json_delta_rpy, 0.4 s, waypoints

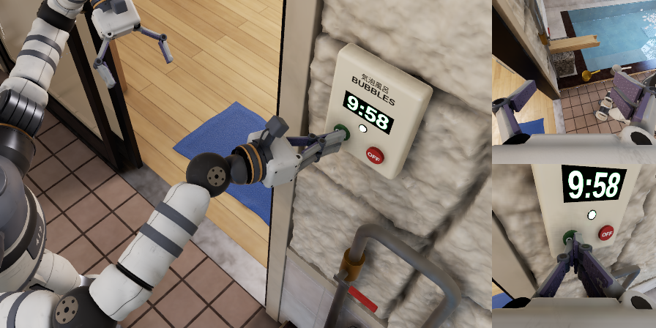R 679 12 1190, 89 42 -18, 43 -90 0, 0. L 322 246 1132, 40 -65 -65, -85 -53 1, 120. Camera 527 -533 1854, 1 60 -80, 100 -2 -1

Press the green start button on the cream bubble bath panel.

{"right": {"position": {"x": -2.8, "y": -3.8, "z": 0.0}}, "left": {"position": {"x": 0.3, "y": 0.4, "z": -0.2}}}
